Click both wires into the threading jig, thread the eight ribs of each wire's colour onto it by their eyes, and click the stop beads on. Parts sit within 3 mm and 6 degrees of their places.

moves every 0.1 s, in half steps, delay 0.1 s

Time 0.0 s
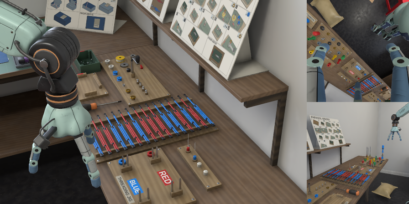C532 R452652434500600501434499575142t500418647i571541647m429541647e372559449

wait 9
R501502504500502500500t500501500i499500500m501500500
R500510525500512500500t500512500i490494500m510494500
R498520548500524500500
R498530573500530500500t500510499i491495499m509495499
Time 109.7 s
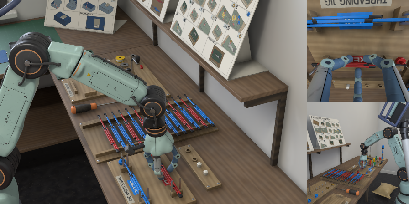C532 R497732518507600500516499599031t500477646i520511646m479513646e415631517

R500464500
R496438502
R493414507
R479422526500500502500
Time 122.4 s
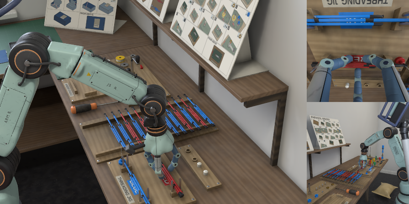C532 R497731518507600500514499599032t500476646i520511646m478512647e415631517

R500486500
R500464500
R498440502
R493420509
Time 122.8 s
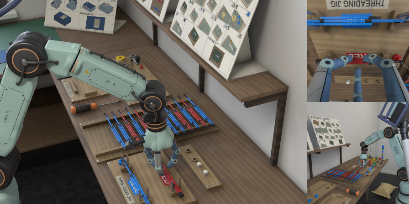C532 R497726518507600500514499599032t500476647i520511646m479512647e413630517

R479426530500500502500
R461454558
R447480579500498504500
R440494588
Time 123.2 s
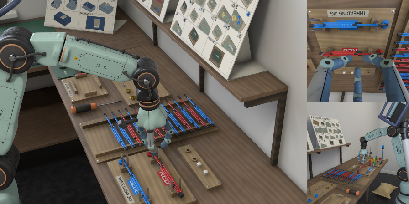C532 R492714524506600500514499599032t500476647i520511646m479512647e405627518

R440500588500500504500
R440502586502500504500
R440502586
R440500588502500504500
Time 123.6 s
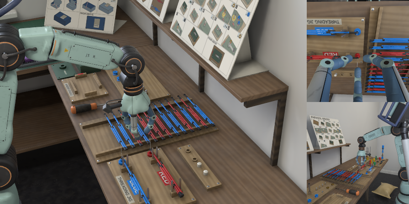C532 R477713545504600499513500599032t500476647i520511646m479512647e397625517

R440502588
R440506588502500504500
R442514584
R449528575501500506500
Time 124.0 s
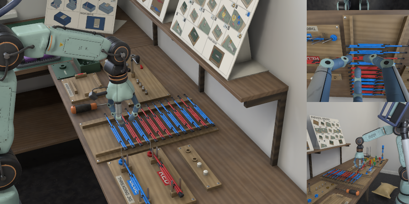C532 R465713562503600499513501599032t500476647i520511646m479512647e395624516

R459534558
R473530539
R483520522
R493508509
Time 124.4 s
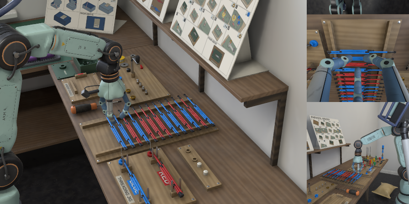C532 R456720575500600499514501599032t500476647i520511646m479512647e398625519

hold
hold
hold
R488514519500500502500
R476528537500500504500
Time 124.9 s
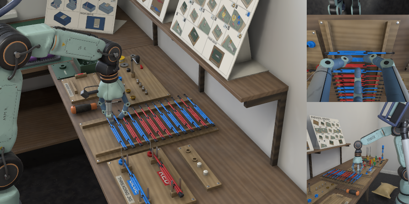C532 R455720576500600499514501599032t500476647i520511646m479512647e398625519

R468538551500500504500
R466538554500500504500
R471530545500500504500
R480522530500500504500
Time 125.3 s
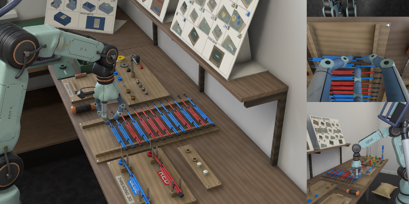C532 R449727585497600498514502599032t500476647i520511646m479512647e403627525

R490520515500500504500
R492520503500498502500
R472512485502488500500
R453502473502478500500
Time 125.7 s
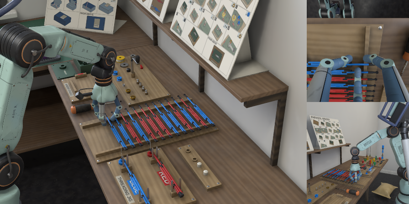C532 R446732590495600497513503599032t500476647i520511646m479512647e405629529

R473498475500476500500
R510502483500480500500
R529506477502488496500
R530510465505496493500
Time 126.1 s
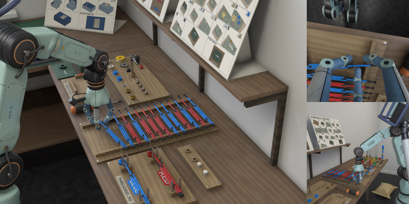C532 R441733585496600498497502600032t500476647i520511646m479512647e401627524

R534508451503500492500
R536504446500500496500
R522500464
R508500487
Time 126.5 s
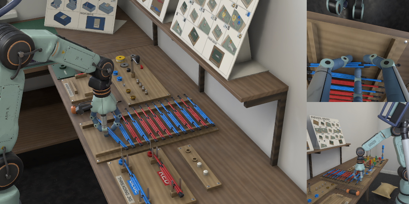C532 R448734577500600500495500600032t500476647i520511646m479512647e400626521

hold
hold
Rt500505500i496498500m505497500
hold
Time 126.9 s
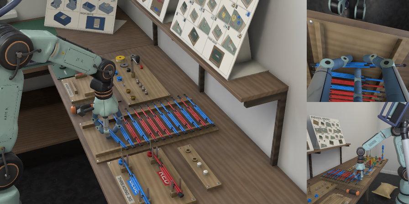C532 R450734574500600500495500600032t500476647i520511646m479512647e399626520

Rt500505500i496498500m505497500
Rt500505500i496498500
Rt500505500i496498500m501500499
Rt500502499i498499499m504498498
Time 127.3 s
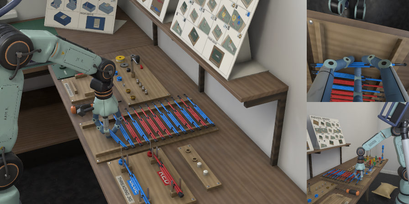C532 R450734574500600500495500600022t500482647i516509647m482510648e399626520

Rt500503498i495498498m509494496
Rt500504497i494498497m511493495
R500498500t500505498
R500486500m509494496
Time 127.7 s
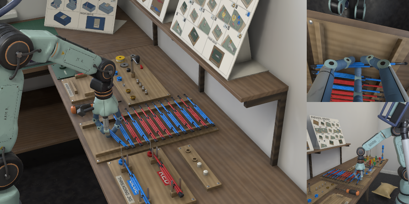C532 R450734574500600500495500600019t500484646i514507646m483510647e399626520

R500470498i495501498
R500448496
R503428492i495501498
R512420469500504500500
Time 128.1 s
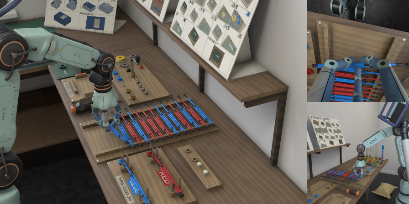C532 R450726573500600500495500600018t500484646i514507645m483510647e397625518

R523426442500508498500
R531456419500508498500i495502499m509493496
R537484404500508498500
R540498396500508498500
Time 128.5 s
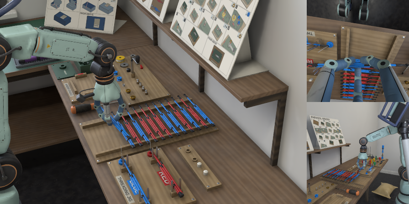C532 R454713562501600501500499600018t500485646i514507645m482510647e389623511

R538500392498508498500
R538500392498508498500i496498498m510494495
R540502394498508498500
R540506394498510496500
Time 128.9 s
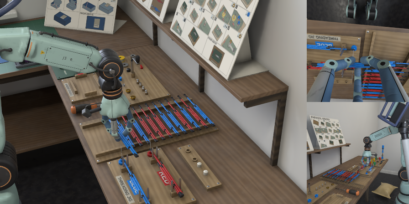C532 R463713539502600502505498600018t500485646i513507645m482510648e383622513

R538510394498510496500
R533516403498508498500
R529520421498508498500
R522518444i495501498m509494496
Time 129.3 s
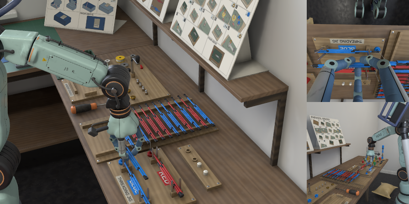C532 R472715516505600503513496599018t500485646i514506645m483510647e387623517

R514512463
R506508483
hold
R500500500
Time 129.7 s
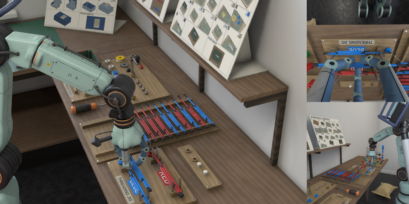C532 R474717509505600503514497599017t500485646i513506645m483510647e391623518

hold
R500500500498500500500
R502500498494500497500t500504498i495502499m509493496
R504500498493500495500
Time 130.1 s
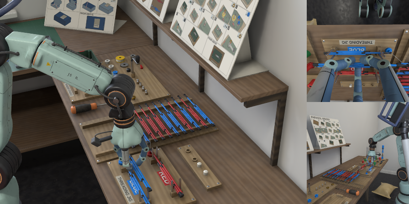C532 R474717509506600501514498599017t500485646i513506645m483510647e391623518

hold
hold
hold
R498502498502500502500
R494506495506500503500i496498499m511494496
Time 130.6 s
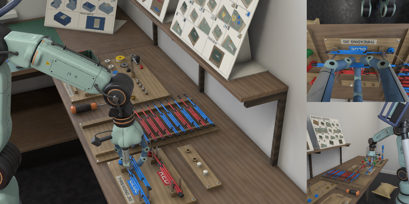C532 R475717509508600499514500599017t500485646i513507645m482510648e390623518

R494506495
R498506498
R500506500
R500508500i495501498m509494495
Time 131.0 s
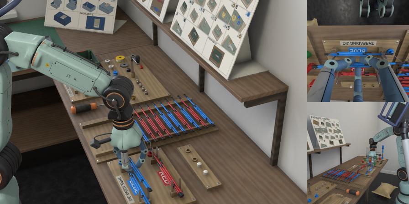C532 R474718508506600501514498599017t500485646i513505645m483510648e391623518

R500510500
R500512500
hold
hold
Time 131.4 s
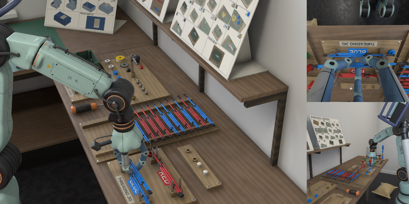C532 R474721508506600501514498599017t500485645i513505645m483510648e391624518

Rt500503499i495502499m509492496
R500500500
hold
R500492500
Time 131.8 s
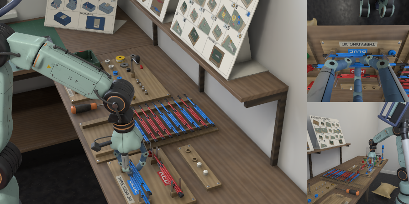C532 R474721508506600501514498599017t500485646i513505645m482510648e392624518

R500484500
R500482500
R500484500
R500490500
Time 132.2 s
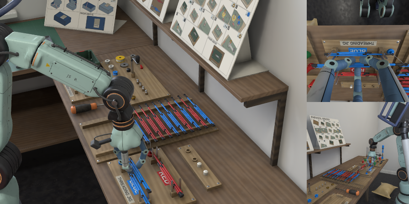C532 R474719508506600501514498599017t500485646i513506645m482510648e390623518

hold
hold
hold
R500504502i495502498m510493495
R500506502
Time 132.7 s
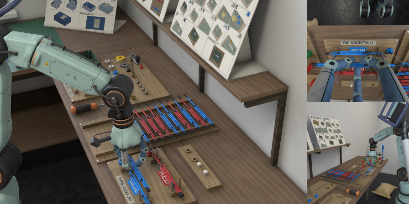C532 R474717508506600501514498599017t500485646i512506645m482509648e390623518

R500508502i497499498m511495495
R500508500
R500508500
R500508500
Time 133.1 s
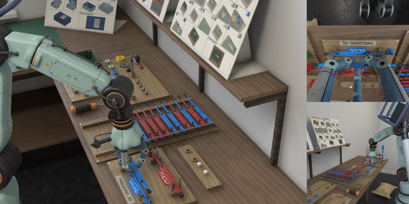C532 R474718508506600501514498599017t500485646i513505645m482510648e390623518

R498508500i495501499m509493496
R498510500
R500508500
hold
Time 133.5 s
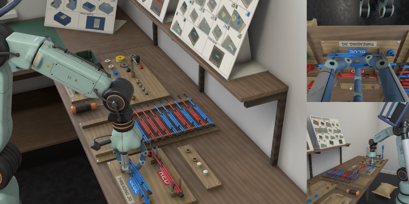C532 R474720508506600501514498599017t500485646i513505645m483510648e391624518

hold
hold
R500492500i495502498m509493495
R500484500
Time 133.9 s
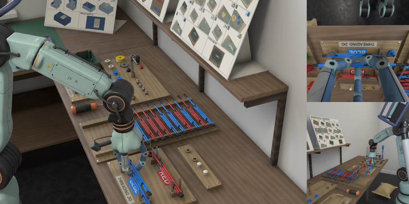C532 R474721508506600501514498599017t500485646i513505645m482510648e391624518

R500482500
R500484500
hold
hold
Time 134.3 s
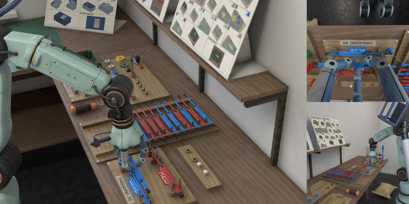C532 R474717508506600501514498599017t500485646i512505644m482509648e390623518

R500500500
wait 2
R500502500496500500500
R500504502494500497500
R502506502496500498500
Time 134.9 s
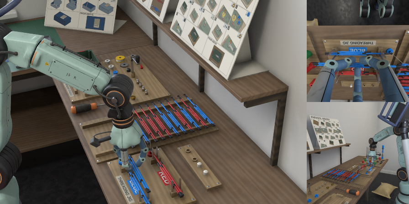C532 R474717508506600500514499599017t500485646i512505644m482509648e390623518

R500508500
R500508500
R500508500
R500510500
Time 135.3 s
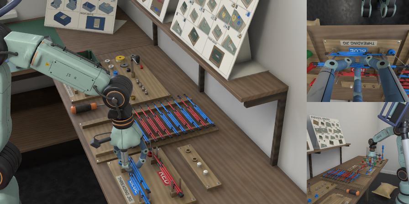C532 R474719508507600498514501599017t500485646i512505644m482509648e390623518

R500510500
R500506500
hold
hold
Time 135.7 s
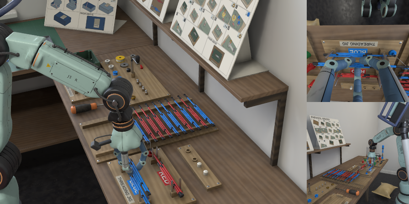C532 R474721508507600498514501599017t500485646i512505644m482509648e391623517

R500502500
R498504500
R498512500
R500520500
R500530500
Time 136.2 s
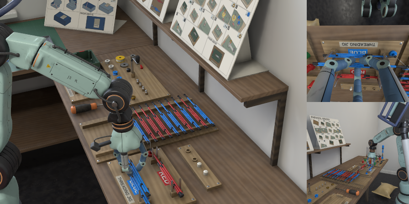C532 R474721508507600498514501599017t500485646i512505644m482509648e391623517

R500534498
R500532498
R500528500
R500518500
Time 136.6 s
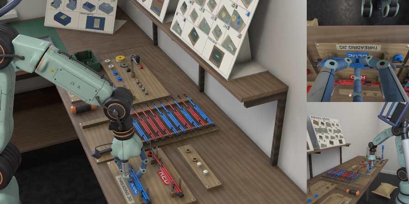C532 R474728508507600498514501599017t500485646i512505644m482509648e394624517

R500512500
hold
hold
hold
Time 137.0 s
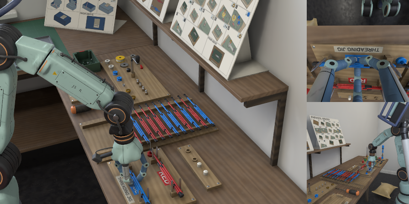C532 R474731508508600498514501599016t500485646i512505644m482509648e396624517

Ri497502500m507495497
Rt500501500i499501500m502498499
Rt500499500i501500500m499500500
Rt500497500i503501500m497501500
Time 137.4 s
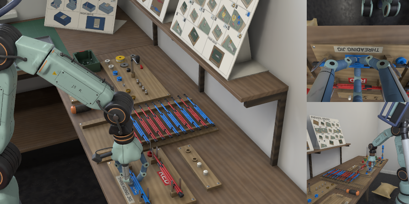C532 R474731508508600498514501599017t500485646i512506645m481510648e395624517

Rt500495500i505503500m496502500
Rt500492500i506505501m497503499
Rm500502499
Ri504503501
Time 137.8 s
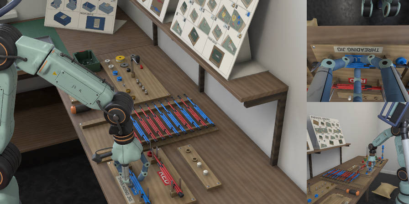C532 R474732508507600498514501599029t500478646i517509645m477512647e396624517

Ri502502501
Rt500500501m501499500
R500496500i501501501
R500476500
R500452500
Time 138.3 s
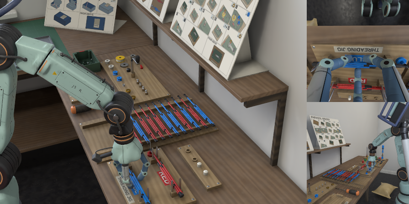C532 R474731508507600498514501599032t500476647i520511646m479512647e395624517

R499428506
R498416520
R492438553500500502500
R486468585502500504500
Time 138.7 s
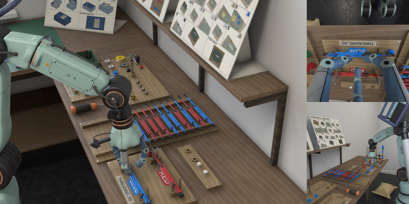C532 R474717510508600498514501599032t500476647i521512647m479512647e388623517

R485488601
R484498605502500504500
R484502607
R484504607504498504500
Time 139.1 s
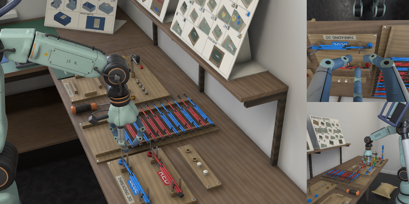C532 R471712527506600498514501599032t500476647i521512647m479512647e386623515

R482504609
R484504607504500504500
R484506607504500504500
R484510605
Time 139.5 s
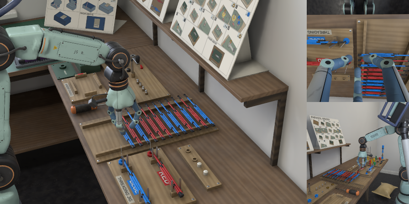C532 R466713553503600498514502599032t500476647i521512647m479512647e392623515

R483522597504498504500
R487532583
R491532559
R494526540
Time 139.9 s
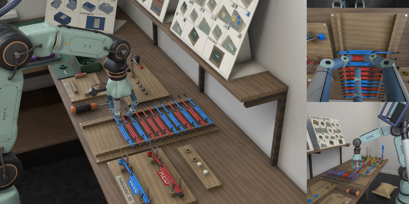C532 R463717573501600499513501599032t500476647i521512647m479512647e400626521

R496516520
hold
hold
hold
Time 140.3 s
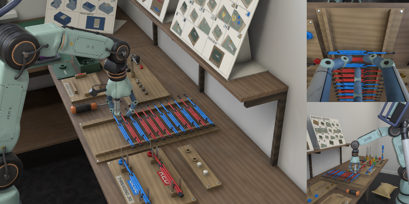C532 R462720578500600499513501599032t500476647i521512647m479512647e403627523

R488514519500500502500
R475528539500500504500
R468536553499500506500
R466538552500502504500
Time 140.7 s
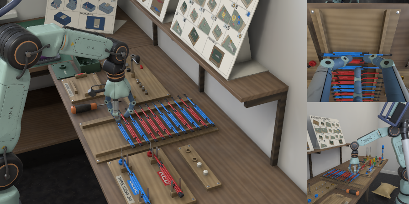C532 R460722581499600499513501599032t500476647i521512647m479512647e404628525

R469532545500502504500
R479522530500500504500
R490520515500500504500
R492518501500498502500
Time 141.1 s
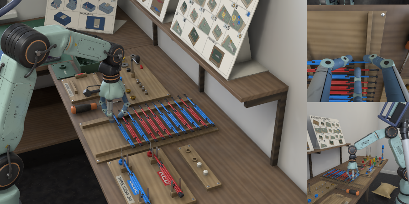C532 R453730592496600498514503599032t500476647i521512647m479512647e408630531

R472512485500488500500
R453502473502478500500
R473498475500476500500
R510502485500480500500
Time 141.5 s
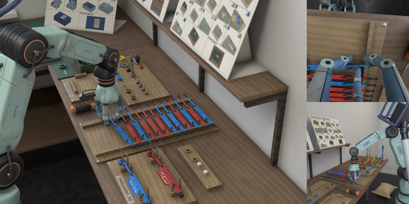C532 R447732589495600498505503600032t500476647i521512647m479512647e405629529

R529508479502488496500
R530510463505496493500
R534506450505500493500
R536504448
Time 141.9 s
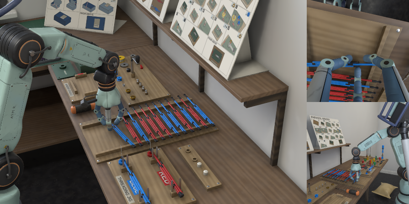C532 R450733585498600499495501600032t500476647i521512647m479512647e404628526

R522502466
R508500487498500500500
hold
hold
